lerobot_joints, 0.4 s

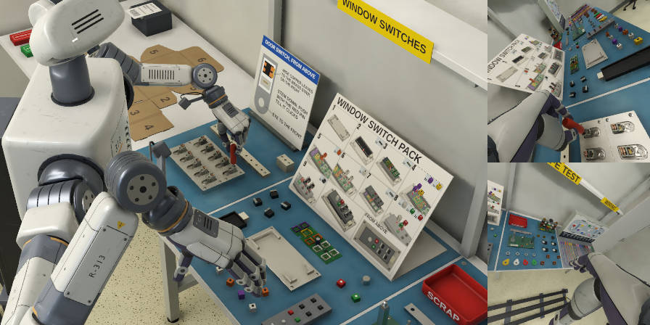R joints 16 87 38 124 98 -106 34, 348 -397 545, 0 0 -100, 100 0 0, 96, tips 15 -12 123, 21 106 124, 4 106 125, -13 107 122, -28 104 102. L joints -43 48 35 102 93 -58 -62, 317 492 91, 5 -4 -100, -81 58 -6, 4, tips 15 -33 124, 16 -59 125, 7 -45 63, -11 -43 56, -22 -42 51. Torso joints 830. Base. Camera 423 -1174 1392, -4 78 -63, 100 5 0
{"right_j1.pos": 15.9, "right_j2.pos": 87.4, "right_j3.pos": 38.3, "right_j4.pos": 124.2, "right_j5.pos": 97.9, "right_j6.pos": -105.5, "right_j7.pos": 34.0, "right_grip.pos": 100, "right_thumb_x.pos": 14.9, "right_thumb_y.pos": -12.0, "right_thumb_z.pos": 123.1, "right_index_x.pos": 21.1, "right_index_y.pos": 105.6, "right_index_z.pos": 124.2, "right_middle_x.pos": 3.9, "right_middle_y.pos": 106.3, "right_middle_z.pos": 125.3, "right_ring_x.pos": -12.5, "right_ring_y.pos": 106.7, "right_ring_z.pos": 121.6, "right_little_x.pos": -28.1, "right_little_y.pos": 104.4, "right_little_z.pos": 102.2, "left_j1.pos": -43.5, "left_j2.pos": 47.5, "left_j3.pos": 35.1, "left_j4.pos": 101.7, "left_j5.pos": 93.0, "left_j6.pos": -57.5, "left_j7.pos": -61.9, "left_grip.pos": 4, "left_thumb_x.pos": 15.2, "left_thumb_y.pos": -32.8, "left_thumb_z.pos": 123.7, "left_index_x.pos": 15.9, "left_index_y.pos": -59.0, "left_index_z.pos": 124.9, "left_middle_x.pos": 7.0, "left_middle_y.pos": -44.9, "left_middle_z.pos": 62.9, "left_ring_x.pos": -10.6, "left_ring_y.pos": -42.9, "left_ring_z.pos": 55.6, "left_little_x.pos": -22.2, "left_little_y.pos": -42.1, "left_little_z.pos": 50.6, "t1.pos": 829.6, "forward.pos": 0.0, "left.pos": 0.0, "turn_left.pos": 0.0}

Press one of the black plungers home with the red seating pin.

{"right_j1.pos": 16.0, "right_j2.pos": 87.5, "right_j3.pos": 38.3, "right_j4.pos": 124.1, "right_j5.pos": 98.0, "right_j6.pos": -105.6, "right_j7.pos": 34.0, "right_grip.pos": 100, "right_thumb_x.pos": 14.9, "right_thumb_y.pos": -12.0, "right_thumb_z.pos": 123.1, "right_index_x.pos": 21.1, "right_index_y.pos": 105.6, "right_index_z.pos": 124.3, "right_middle_x.pos": 3.9, "right_middle_y.pos": 106.3, "right_middle_z.pos": 125.3, "right_ring_x.pos": -12.6, "right_ring_y.pos": 106.7, "right_ring_z.pos": 121.6, "right_little_x.pos": -28.1, "right_little_y.pos": 104.3, "right_little_z.pos": 102.2, "left_j1.pos": -44.3, "left_j2.pos": 48.0, "left_j3.pos": 36.5, "left_j4.pos": 103.2, "left_j5.pos": 92.9, "left_j6.pos": -58.4, "left_j7.pos": -60.2, "left_grip.pos": 0, "left_thumb_x.pos": 19.0, "left_thumb_y.pos": -58.5, "left_thumb_z.pos": 113.7, "left_index_x.pos": 20.7, "left_index_y.pos": -33.6, "left_index_z.pos": 113.0, "left_middle_x.pos": 6.9, "left_middle_y.pos": -44.4, "left_middle_z.pos": 63.1, "left_ring_x.pos": -10.8, "left_ring_y.pos": -43.1, "left_ring_z.pos": 55.2, "left_little_x.pos": -21.8, "left_little_y.pos": -42.1, "left_little_z.pos": 50.6, "t1.pos": 829.0, "forward.pos": -0.1, "left.pos": 0.1, "turn_left.pos": 0.0}
